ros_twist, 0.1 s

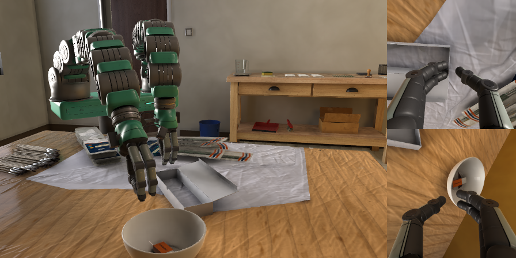R 995 -282 801, 59 -4 -81, 81 -6 59, 20, tips 0 -19 145, 12 17 147, -12 18 147. L 756 -107 769, 0 0 -100, -99 15 0, 14, tips 0 16 146, 12 -15 147, -12 -15 147. Camera 1560 -514 1080, -82 51 -24, 53 85 -1

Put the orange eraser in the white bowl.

right_twist: {linear: {x: -0.163, y: 0.012, z: 0.142}, angular: {x: 0.09, y: 0.44, z: 0.04}}
right_gripper: {position: 0.039}
right_thumb: {thumb_x: 0.000, thumb_y: 0.000, thumb_z: 0.000}
right_index: {index_x: 0.000, index_y: 0.013, index_z: 0.008}
right_middle: {middle_x: 0.000, middle_y: 0.014, middle_z: 0.002}
left_twist: {linear: {x: -0.096, y: 0.077, z: 0.151}, angular: {x: 0.00, y: 0.00, z: 0.00}}
left_gripper: {position: 0.035}
left_thumb: {thumb_x: 0.000, thumb_y: 0.010, thumb_z: 0.000}
left_index: {index_x: 0.000, index_y: -0.011, index_z: 0.000}
left_middle: {middle_x: 0.000, middle_y: -0.011, middle_z: 0.000}
